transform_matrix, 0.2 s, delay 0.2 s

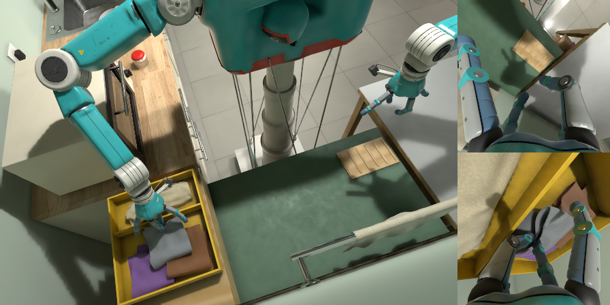R 417 -518 973, 43 -1 -90, 90 -3 43, 0, tips 0 -8 125, 75 0 122, 0 4 127, -75 0 122. L 297 241 1071, 4 1 -100, -100 -2 -4, 28, tips 0 21 123, 96 0 109, 0 -21 123, -93 0 112. Base. Camera 676 -258 1773, -48 0 -88, 25 96 -14
right matrix: 0.036 0.902 0.431 0.417 0.999 -0.035 -0.012 -0.518 0.004 0.431 -0.902 0.973; gripper: 0.000; thumb: 0.000 -0.008 0.125; index: 0.075 0.000 0.122; middle: 0.000 0.004 0.127; ring: -0.075 0.000 0.122
left matrix: 0.016 -0.999 0.041 0.297 -1.000 -0.016 0.006 0.241 -0.006 -0.041 -0.999 1.071; gripper: 0.028; thumb: 0.000 0.021 0.123; index: 0.096 0.000 0.109; middle: 0.000 -0.021 0.123; ring: -0.093 0.000 0.112
base: 0.000 0.000 0.000

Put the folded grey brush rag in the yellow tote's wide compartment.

right matrix: 0.037 0.902 0.431 0.417 0.999 -0.035 -0.012 -0.518 0.004 0.431 -0.903 0.973; gripper: 0.013; thumb: 0.000 -0.017 0.123; middle: 0.000 0.010 0.128; ring: -0.076 0.000 0.122
left thumb: 0.000 0.020 0.123; index: 0.096 0.000 0.108; ring: -0.096 0.000 0.108
